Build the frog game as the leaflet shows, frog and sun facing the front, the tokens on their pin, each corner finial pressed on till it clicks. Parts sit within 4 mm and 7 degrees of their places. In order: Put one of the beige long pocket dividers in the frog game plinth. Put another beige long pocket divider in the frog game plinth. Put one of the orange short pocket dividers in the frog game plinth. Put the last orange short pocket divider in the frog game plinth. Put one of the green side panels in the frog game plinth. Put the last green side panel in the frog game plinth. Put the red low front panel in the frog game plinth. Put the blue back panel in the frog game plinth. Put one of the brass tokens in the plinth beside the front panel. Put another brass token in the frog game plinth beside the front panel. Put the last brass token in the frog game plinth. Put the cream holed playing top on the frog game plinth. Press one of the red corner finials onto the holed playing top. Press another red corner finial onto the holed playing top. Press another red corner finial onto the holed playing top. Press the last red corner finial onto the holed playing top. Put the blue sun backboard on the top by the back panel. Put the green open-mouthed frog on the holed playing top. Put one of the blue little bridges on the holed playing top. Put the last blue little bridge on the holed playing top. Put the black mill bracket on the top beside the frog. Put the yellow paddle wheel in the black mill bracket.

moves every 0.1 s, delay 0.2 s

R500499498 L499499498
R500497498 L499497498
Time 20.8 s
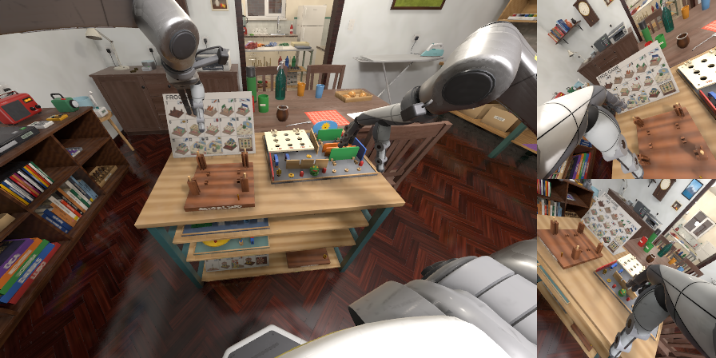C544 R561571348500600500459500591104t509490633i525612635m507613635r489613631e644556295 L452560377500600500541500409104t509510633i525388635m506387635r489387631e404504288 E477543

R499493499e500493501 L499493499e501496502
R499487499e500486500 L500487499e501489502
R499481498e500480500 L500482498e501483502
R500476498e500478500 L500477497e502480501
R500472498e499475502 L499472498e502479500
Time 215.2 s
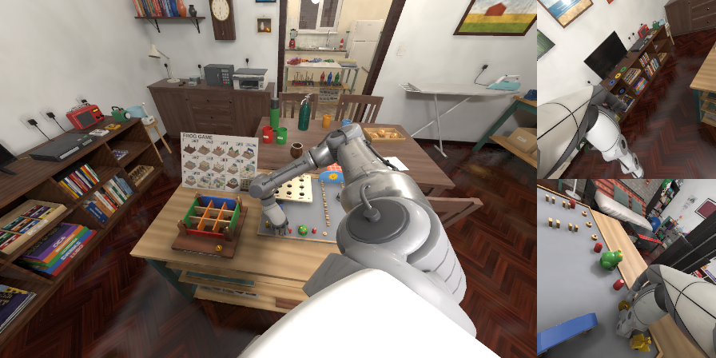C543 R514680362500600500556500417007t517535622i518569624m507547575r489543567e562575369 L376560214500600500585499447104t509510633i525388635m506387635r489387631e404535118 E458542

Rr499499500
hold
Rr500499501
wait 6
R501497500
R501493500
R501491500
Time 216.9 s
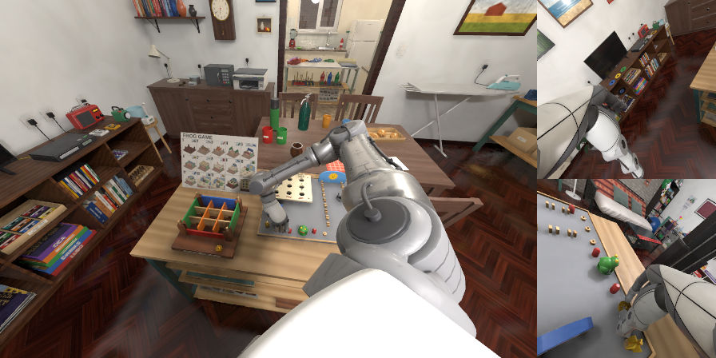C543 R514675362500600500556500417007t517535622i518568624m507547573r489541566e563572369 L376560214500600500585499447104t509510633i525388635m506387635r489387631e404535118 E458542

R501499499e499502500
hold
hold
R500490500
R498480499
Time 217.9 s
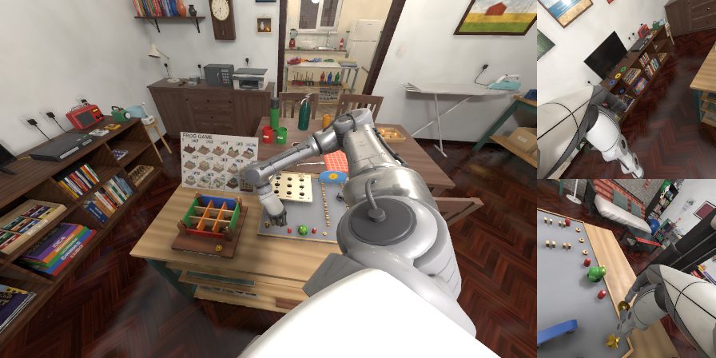C543 R509659360501600501557500418007t517535622i518568624m507547573r489541566e564564370 L376560214500600500585499447104t509510633i525388635m506387635r489387631e404535118 E458542

R452475480500497498500e455496507
R452483480501497498500
R454489481501497498500
R458495482501497498500
R460500483
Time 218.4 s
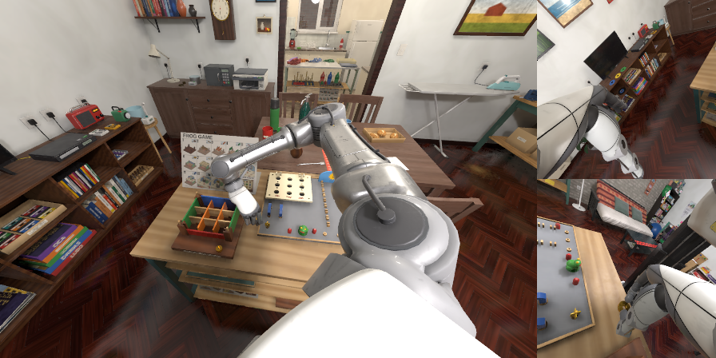C543 R485645350505600503562499421006t517535622i518568624m507547573r489541566e545561373 L376560214500600500585499447104t509510633i525388635m506387635r489387631e405535118 E458542

R463505484501498500500e459509495
R465508485501498500500e459509493
R469511487501498499500
R474513489
R479517491500499500500
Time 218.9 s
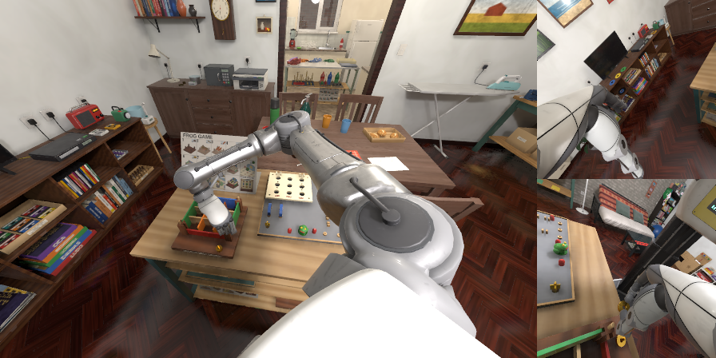C543 R464647341508600505565499424006t517535622i518568624m507547573r489541566e521565371 L376560214500600500585499447104t509510633i525388635m506387635r489387631e405535118 E458542

R484519492501498500500
R488518494
R492517496
R496517498
R499515499
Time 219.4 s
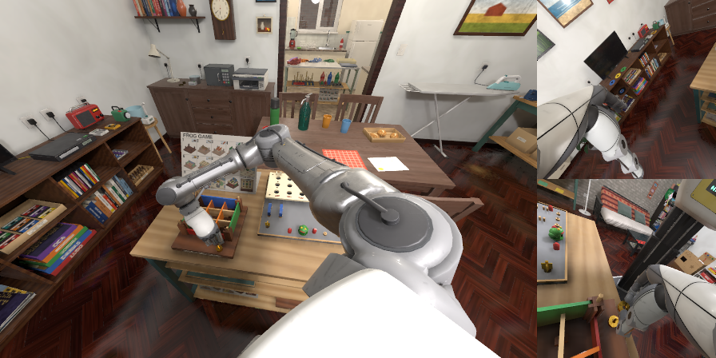C543 R454657337509599506567499426006t517535622i518568624m507547573r489541566e508573365 L376560214500600500585499447104t509510633i525388635m506387635r489387631e405535118 E458542

R500510499
R501506499
hold
R501500500
hold
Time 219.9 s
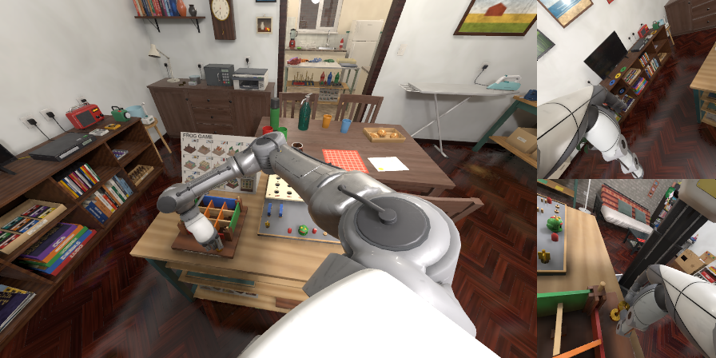C543 R453663336509599506567499425006t517535622i518568624m507547573r489541566e506578363 L376560214500600500585499447104t509510633i525388635m506387635r489387631e405535118 E458542

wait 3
R502499500
hold
hold
R502501500499500501500
R503503500
R502505500
R501507500e498501498
R501506500
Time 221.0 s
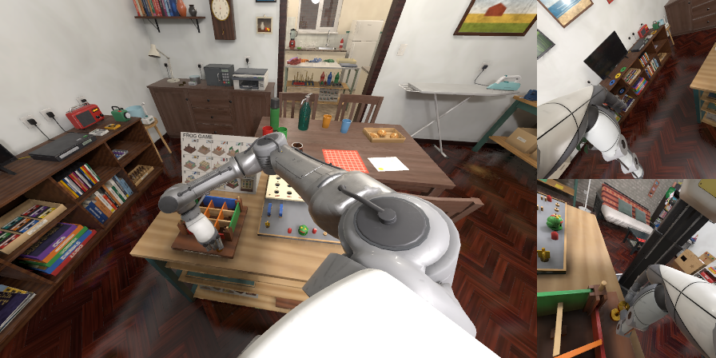C543 R453664337508600506567499426006t517535622i518568624m507547573r489541566e506579363 L376560214501600500585499447104t509510633i525388635m506387635r489387631e405535118 E458542

R501503500
R502501499500499501500
hold
hold
R501499500
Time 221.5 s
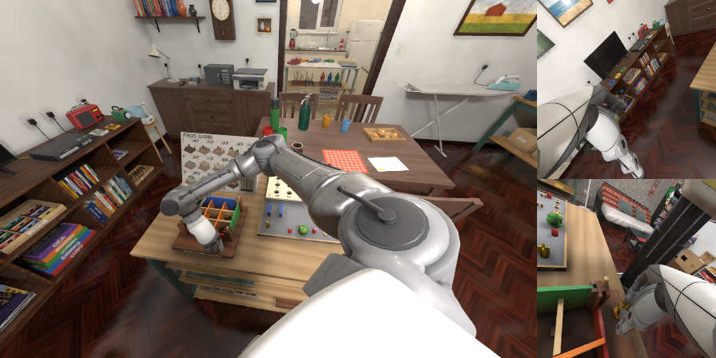C543 R453667337507600505567499426006t517535622i518568624m507547573r489541566e506580363 L376560214501600500585499447104t509510633i525388635m506387635r489387631e405535118 E458542

hold
hold
R501500500499500501500
R501501500
R502502500
R502502500
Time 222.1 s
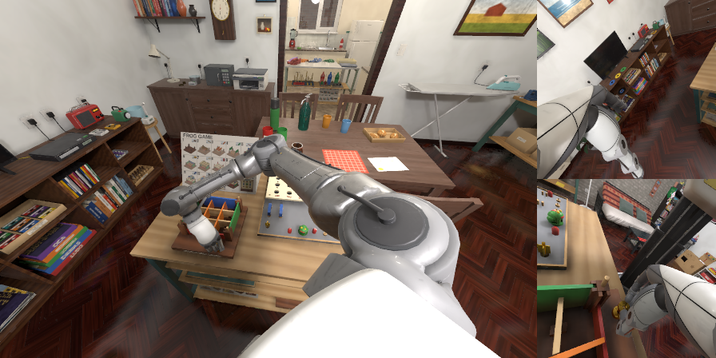C543 R453667337506600505567499426006t517535622i518568624m507547573r489541566e506580363 L376560214501600500585499447104t509510633i525388635m506387635r489387631e405535118 E458542

R501503500
R501505499
R501506499
R502506500
R502506500
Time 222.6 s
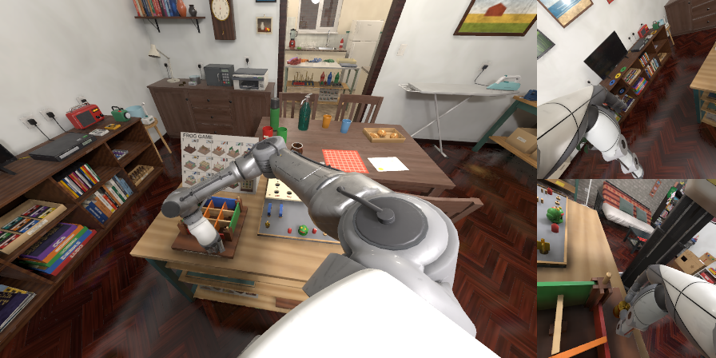C543 R453669336506600505567499426006t517535622i518568624m507547573r489541566e506582363 L376560214501600500585499447104t509510633i525388635m506387635r489387631e405535118 E458542

R501504500
R501502500
hold
hold
hold
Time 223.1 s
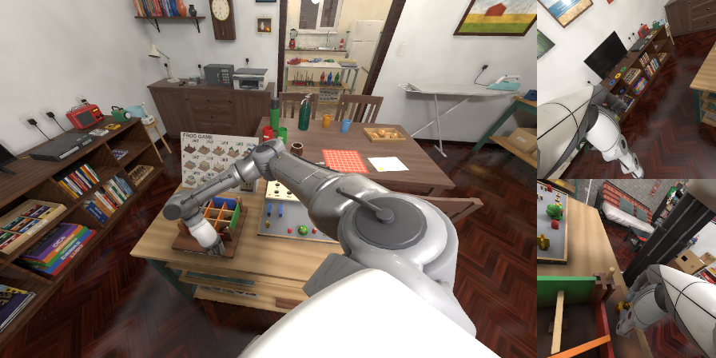C543 R453672336506600505567499426006t517535622i518568624m507547573r489541566e506583362 L376560214501600500585499447104t509510633i525388635m506387635r489387631e405535118 E458542

Rt500502499i500498499
Rt500499500i500499500
Ri500501500
Rt500499500
Rt500497500i500503500m500500502r500500501
Rt499495500i499504500m500500504r500501503
Rm500500505r501502504
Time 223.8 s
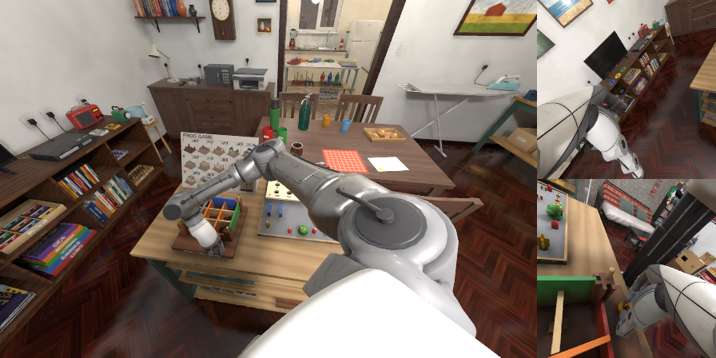C543 R453672336506600505567499426008t517534622i518568624m507547573r489541566e506583362 L376560214501600500585499447104t509510633i525388635m506387635r489387631e405535118 E458542

Rm500500505
hold
hold
Rr500500501
hold
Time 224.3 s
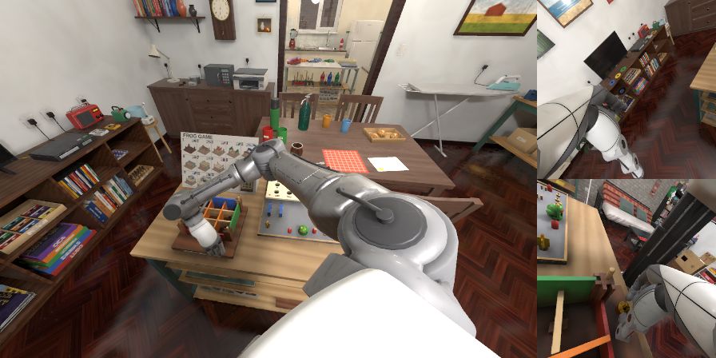C543 R453672337506600505567499426014t516529622i518573624m507547579r490543571e506583362 L376560214501600500585499447104t509510633i525388635m506387635r489387631e405535118 E458542

hold
R501493500
R501486500
R502478500m500500501
R502475500
R501480500
R501489500
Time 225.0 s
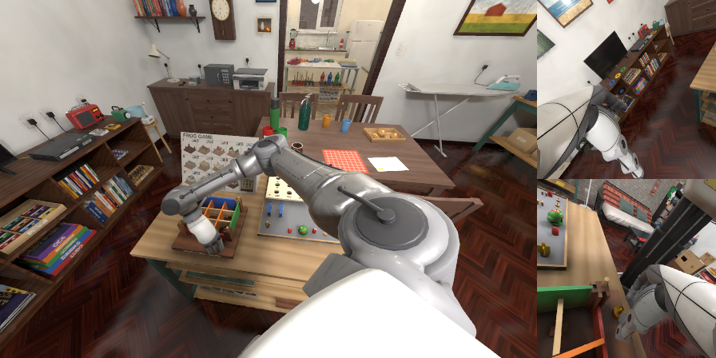C543 R453667337506600505567499426014t516529622i518573624m507547580r490543571e507580363 L376560214501600500585499447104t509510633i525388635m506387635r489387631e405535118 E458542

R501495500
hold
hold
hold
Rt500499501i500502501
Rt498493507i498510508
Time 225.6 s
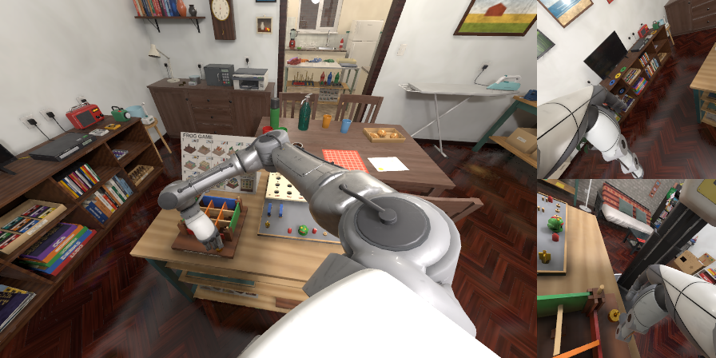C543 R453661337506600505567499426014t516529622i518573624m507547580r490543571e508577364 L376560214501600500585499447104t509510633i525388635m506387635r489387631e405535118 E458542

Rt495479512i498524512
Rt494468510i499529509
Rt495471504i501523503
Ri501515498
Rt499492498
hold
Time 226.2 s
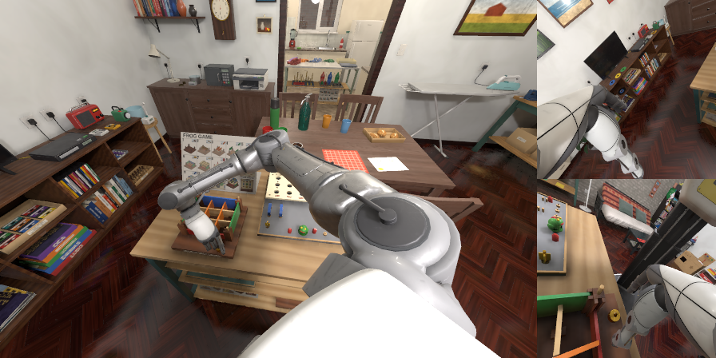C543 R453661337506600505567499426062t510498635i516605636m507547580r490543571e507577364 L376560214501600500585499447104t509510633i525388635m506387635r489387631e405535118 E458542

hold
hold
hold
hold
Re502509498
Re509523496
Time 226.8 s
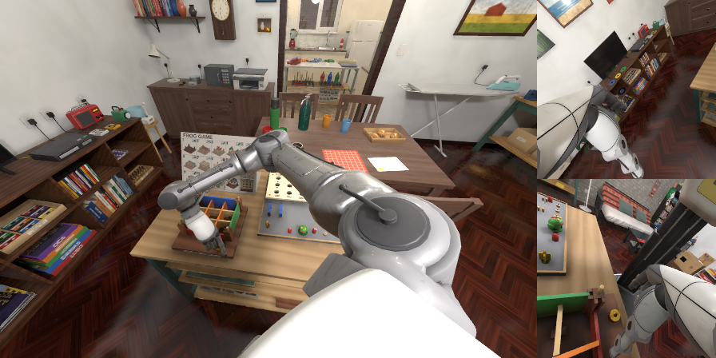C543 R453661337506600505567499426073t509490633i516612634m507547580r490543571e507577364 L376560214501600500585499447104t509510633i525388635m506387635r489387631e405535118 E458542

Re511536492
Re511540489
Re509539486
R501500499e506539483
Re504538481
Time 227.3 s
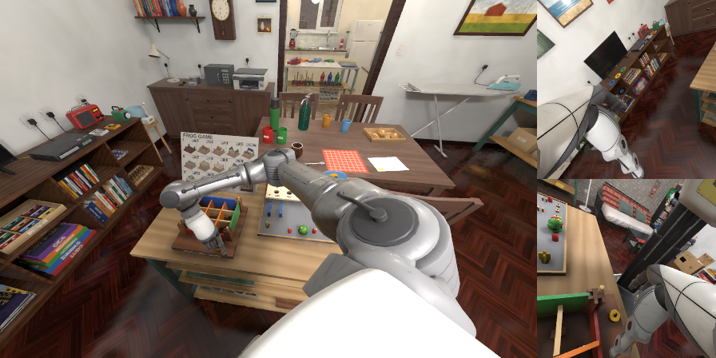C543 R453660337506600504567499426073t509490633i516612634m507547580r490543571e512590362 L376560214501600500585499447104t509510633i525388635m506387635r489387631e405535118 E458542

Re502527485
R502500500
hold
hold
hold
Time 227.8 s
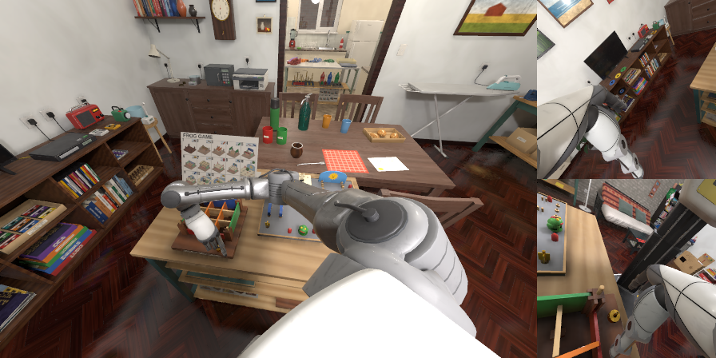C543 R453661337506600504567499426073t509490633i516612634m507547580r490543571e515605355 L376560214501600500585499447104t509510633i525388635m506387635r489387631e405535118 E458542

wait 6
R502495501t501507501i500492501
R505490504500502500500t500506501i500493502e503488508
R513486513500510500500t500509502i500490502m500500497r500501498e515476518
R521484522500518501500t500502500i500499500m499500500r500501500e529470523
R525486528499526501500t500502500i500498500e538467524
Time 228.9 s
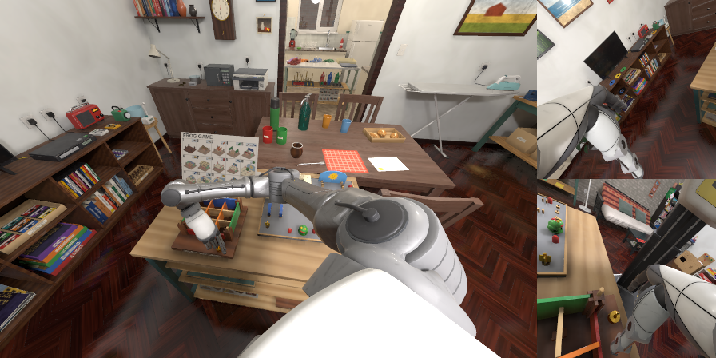C543 R454659337506600505566499425065t510495634i516606635m507547580r490543571e516603356 L376560214501600500585499447104t509510633i525388635m506387635r489387631e405535118 E458542

R527490529499530501500t500505501i500495501m500500498r500500498e543475518
R526492528499532501500t500498500i500501500m500500501r500499500e546486510
R524494526499532501500t500498499m500500501
R523496525499531501500r500500502
R523497524500531501500e544500497
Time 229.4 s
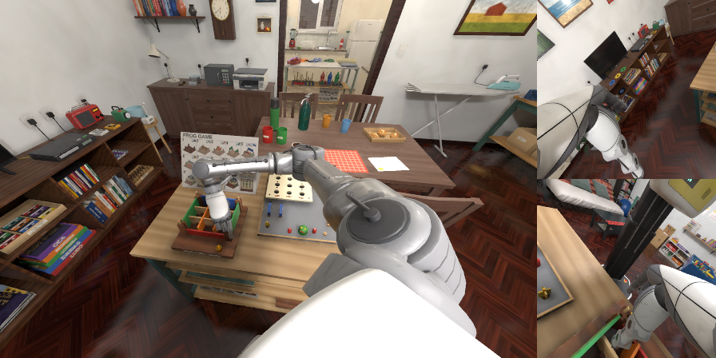C543 R465652351507600502525500403057t510500635i516600637m507547578r490544570e537589366 L376560214501600500585499447104t509510633i525388635m506387635r489387631e405535118 E458542

R522497523500532501500
R521498522500532501500
R520498521500531501500
R520499521500531501500
R519499520501531501500
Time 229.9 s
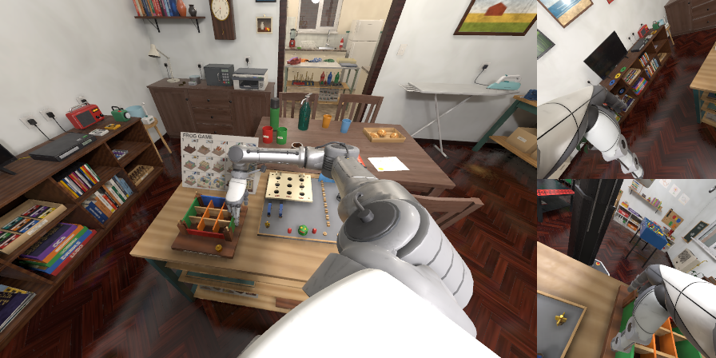C543 R476651364505600498465500406062t510497633i516604636m506547580r490544572e560587365 L376560214501600500585499447104t509510633i525388635m506387635r489387631e405535118 E458542

R519500520501531501500
R519500520501531501500
R519500519501531501500e532485489
R518500518501531501500e529484489
R517500518501529501500e526486489
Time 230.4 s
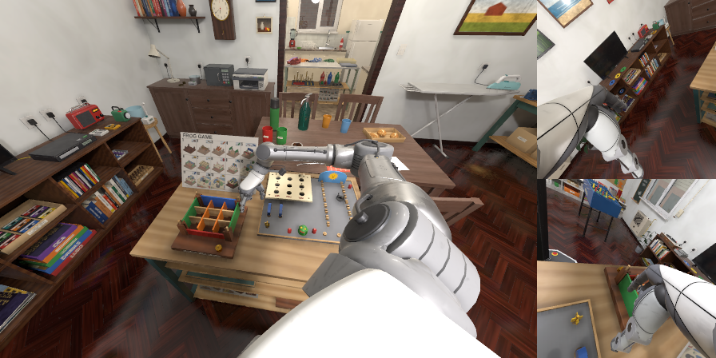C543 R486651376502600496419500442062t510497633i516604636m506547580r490544572e581582360 L376560214501600500585499447104t509510633i525388635m506387635r489387631e404535118 E458542

R516501516501527501500
R515501514501525500500
R514501513501523500500
R513501513501522500500
R512501512501521500500
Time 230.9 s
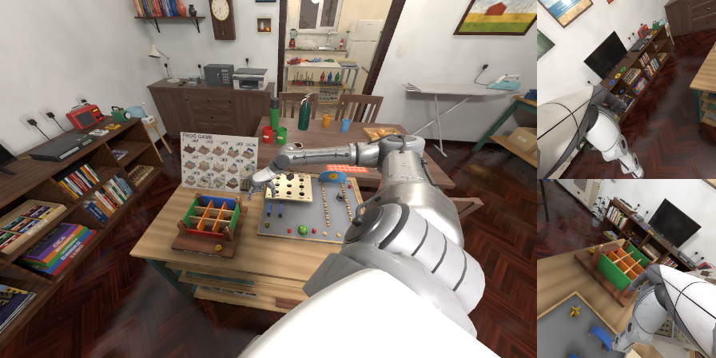C543 R494651386500600496400500492062t510497633i516604636m506547580r490544572e594574355 L376560214500600500585499447104t509510633i525388635m506387635r489387631e404535118 E458542

R511501511501519500500
R511501511501518500500
R511502511501519500500
R512502511502520500500
R513502513502521500500
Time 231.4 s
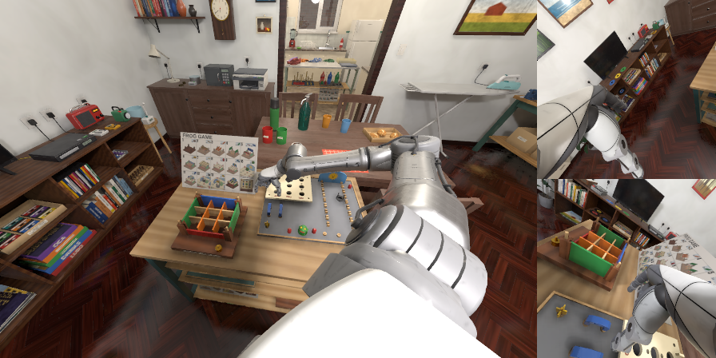C543 R501651393499600497405500530062t510497633i516604636m506547580r490544572e600573351 L376560214500600500585499447104t509510633i525388635m506387635r489387631e404535118 E458542

R514503514501522499500
R515503516501524499500
R516504518501527499500
R518505519501529499500
R520505521501531499500
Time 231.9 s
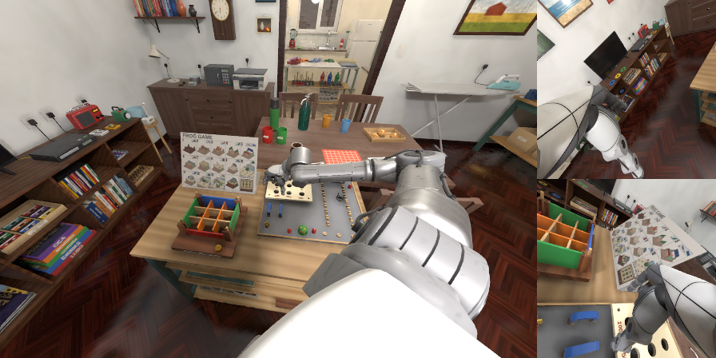C543 R507652401498600498425499566062t510497633i516604636m506547580r490544572e604582346 L376560214500600500585499447104t509510633i525388635m506387635r489387631e404535118 E458542

R521506523501532499500
R522508524500532498500
R523510524500530498500
R521511524501528498500
R520512521501525498500
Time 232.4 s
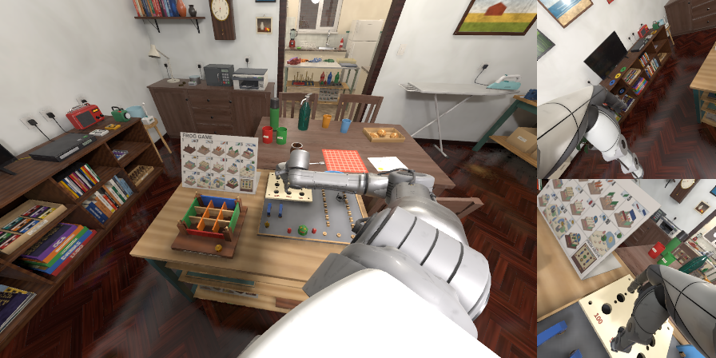C543 R518656414498600499473500596062t510497633i516604636m506547580r490544572e601596342 L376560215500600500585499447104t509510633i525388635m506387635r489387631e404535118 E458542

R516514517501520498500
R513515513500514499500
R508514508500507499500
R504511503
hold
